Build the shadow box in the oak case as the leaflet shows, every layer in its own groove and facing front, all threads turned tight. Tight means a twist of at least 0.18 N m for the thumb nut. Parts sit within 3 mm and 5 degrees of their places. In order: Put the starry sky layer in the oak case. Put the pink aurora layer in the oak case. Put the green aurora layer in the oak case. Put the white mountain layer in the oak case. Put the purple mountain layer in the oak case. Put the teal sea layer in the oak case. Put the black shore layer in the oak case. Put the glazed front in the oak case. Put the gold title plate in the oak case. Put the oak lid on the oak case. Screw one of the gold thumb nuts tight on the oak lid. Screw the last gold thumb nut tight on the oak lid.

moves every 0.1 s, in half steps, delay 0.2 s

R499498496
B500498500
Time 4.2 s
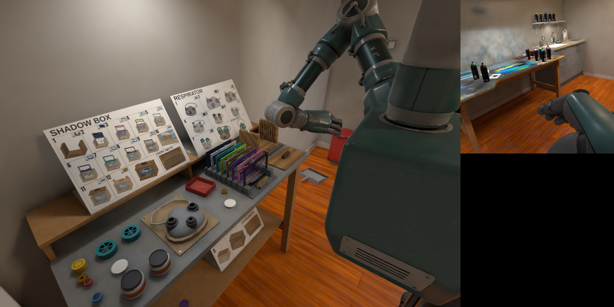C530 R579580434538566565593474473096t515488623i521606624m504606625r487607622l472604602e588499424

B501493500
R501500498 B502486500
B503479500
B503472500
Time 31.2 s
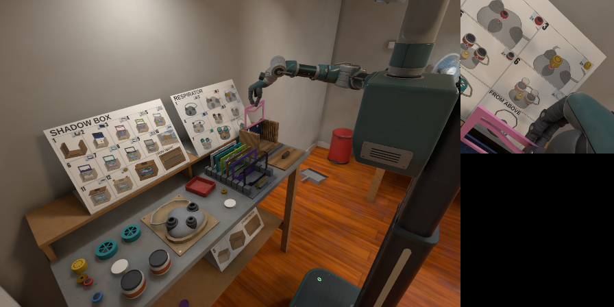C530 R530588529498600505423495564000t515541625i524554625m507554625r490542556l478542551e632553510

hold
hold
R501498496
hold
R501506498
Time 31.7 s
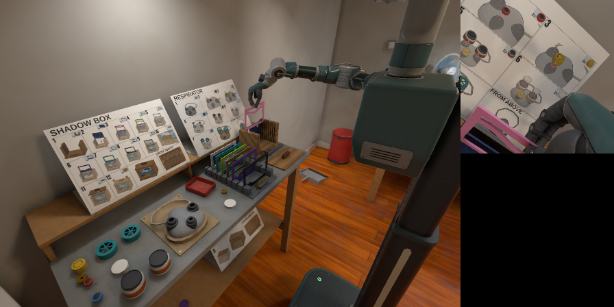C530 R530590529498600505423495564000t515541625i524554625m507554625r490542556l478542551e633554510

R501520498
R501538498
R501554496
R501566498
R501574498
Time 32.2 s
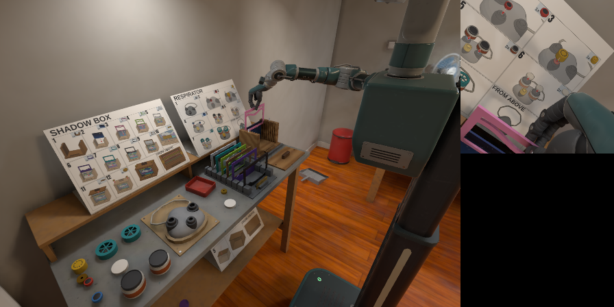C530 R530594530498600505423495564000t515541625i524554625m507554625r490542556l478542551e633555510

R501570498
R501558496
R501540498t501514495i499494498m499491496r500501500
R501526498
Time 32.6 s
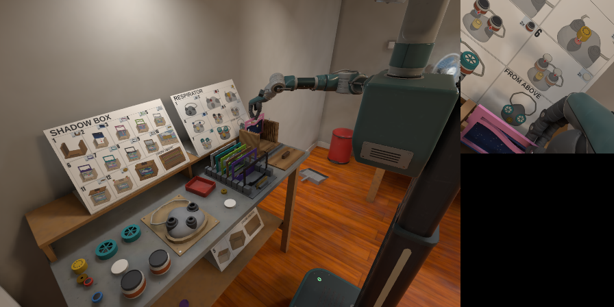C530 R530608530498600505423495564000t515541625i524554625m507554625r490542556l478542551e634560509

R501512498t501507498i499497499m499495498
Rt500501500i499500500m500500499r500499500
Rt500499500i500501500m500501500
Rt500499500i500502500m500502500
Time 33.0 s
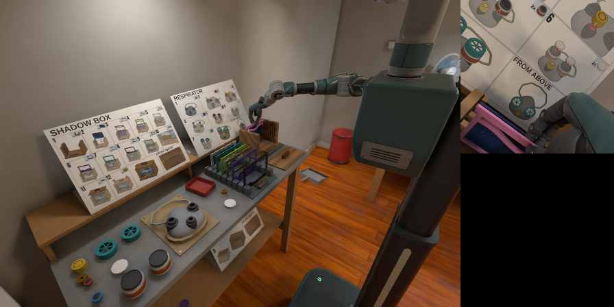C530 R530614529498600505423495564000t515541625i524555625m507554626r490543556l478542551e634563509

Rt500498500i500502500m500502500
Rt500498500i500503500m500503500
Rt500497500i500505500m500504500
hold
Ri500505500m500503500
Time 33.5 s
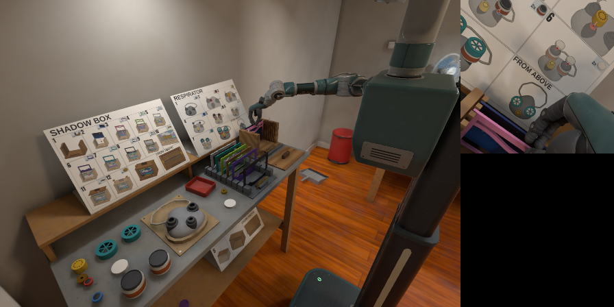C530 R530614530498600505423495564004t515538625i524557625m507557625r490542556l478542551e634563509

Ri501504500
hold
Ri501504501
Ri501504502
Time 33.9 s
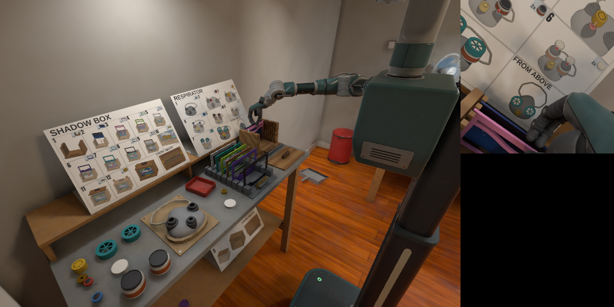C530 R530614530498600505423495564009t515536625i524560624m507560625r490542556l478542551e634563509

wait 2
R499486496m500499500
R499472494
R493456481502500501500t500498499i500501500r500500502l500499501
R487452464506500507500i499496500r500500504l500499504
R474462436507500513500t500499500r500501505l501498506
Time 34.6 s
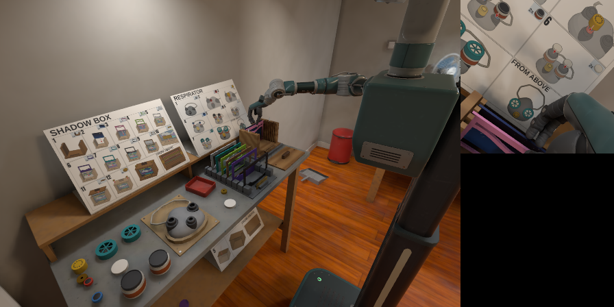C530 R530612529498600505423495564011t515536625i525563626m507560625r490542556l478542551e634562509

R465478416511502518500r500499506
R458492403511502520500l500500503
R457496399513500521500r500498503l500500502
R457498397511500518500r500500502l500500502
